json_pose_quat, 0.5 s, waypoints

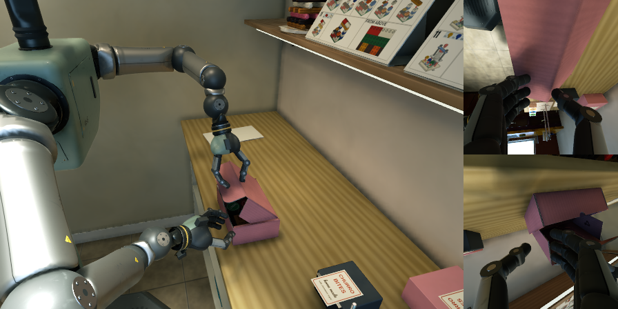R 462 -157 115, 78 48 -40, -43 88 22, 32, tips 0 -26 145, 23 24 146, 0 24 147, -23 24 146. L 509 -40 200, 15 -41 -90, 99 8 13, 34, tips 0 27 145, 23 -25 147, 0 -25 146, -23 -25 147. Base. Camera 362 -781 730, 16 85 -50, 98 -19 0
{"right": {"position": [0.462, -0.157, 0.115], "rotation": [0.507, -0.128, 0.825, 0.213], "gripper": 0.032, "thumb": [0.000, -0.026, 0.145], "index": [0.023, 0.024, 0.146], "middle": [0.000, 0.024, 0.147], "ring": [-0.023, 0.024, 0.146]}, "left": {"position": [0.509, -0.040, 0.200], "rotation": [0.204, 0.670, 0.707, -0.099], "gripper": 0.034, "thumb": [0.000, 0.027, 0.145], "index": [0.023, -0.025, 0.147], "middle": [0.000, -0.025, 0.146], "ring": [-0.023, -0.025, 0.147]}, "base": [0.000, 0.000, 0.000]}

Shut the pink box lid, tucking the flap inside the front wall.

{"right": {"position": [0.512, -0.175, 0.102], "rotation": [0.250, -0.084, 0.904, 0.336], "thumb": [0.000, -0.026, 0.144]}, "left": {"position": [0.510, -0.040, 0.199], "gripper": 0.035, "thumb": [0.000, 0.028, 0.145]}}
